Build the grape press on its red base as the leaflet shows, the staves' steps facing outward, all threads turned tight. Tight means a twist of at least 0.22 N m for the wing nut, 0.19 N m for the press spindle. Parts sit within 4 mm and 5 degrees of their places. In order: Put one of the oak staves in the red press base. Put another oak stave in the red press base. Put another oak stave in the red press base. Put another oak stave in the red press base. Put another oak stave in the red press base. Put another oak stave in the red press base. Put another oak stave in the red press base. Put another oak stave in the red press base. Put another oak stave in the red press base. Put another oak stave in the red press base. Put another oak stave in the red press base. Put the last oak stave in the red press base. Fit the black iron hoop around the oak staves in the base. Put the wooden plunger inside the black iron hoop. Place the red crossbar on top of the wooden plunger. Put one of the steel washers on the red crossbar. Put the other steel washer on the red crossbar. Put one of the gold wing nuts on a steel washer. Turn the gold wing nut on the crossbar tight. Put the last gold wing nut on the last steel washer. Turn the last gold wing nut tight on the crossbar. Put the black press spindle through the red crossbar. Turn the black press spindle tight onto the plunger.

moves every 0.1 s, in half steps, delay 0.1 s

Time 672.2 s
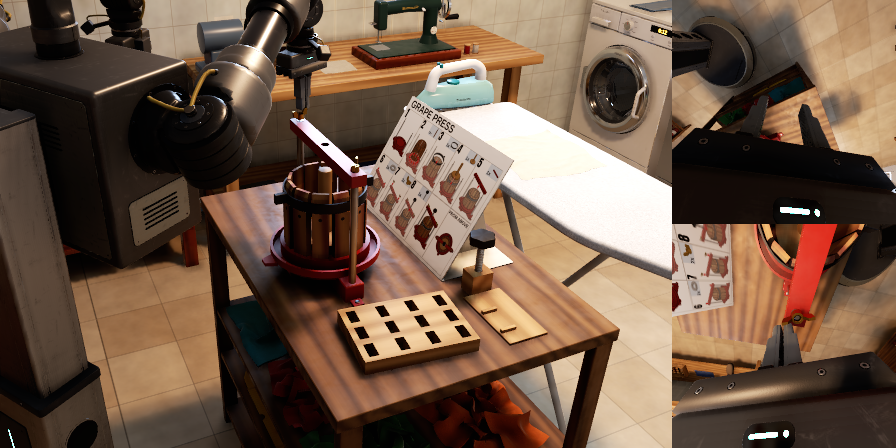C530 R484643620500600499433499425003e482564556 L389638631500600500529500596044e330552625

R516500453500486500500
R496498453500486500500e543470465
R476498459500486500500e527472473
R461498470500486500500
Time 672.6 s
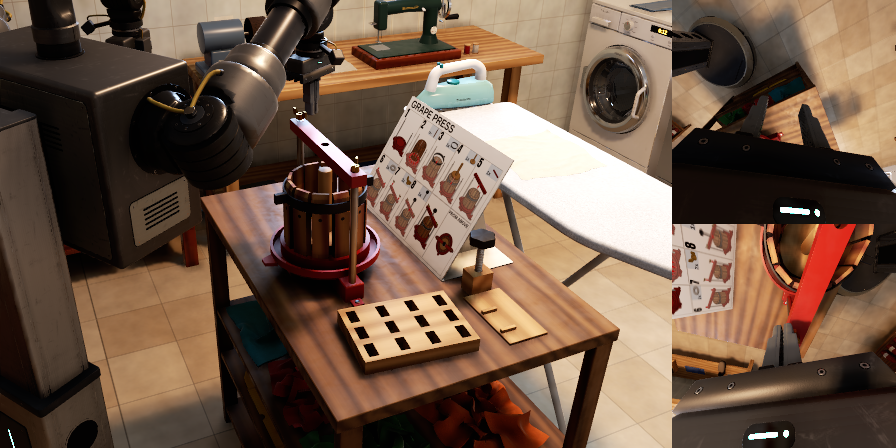C530 R488643612500600500441500420002e492559550 L389638631500600500529500596044e330552625

R451498486500486500500
R452500507498486501500
R459500524498486501500
R470500537501486502500
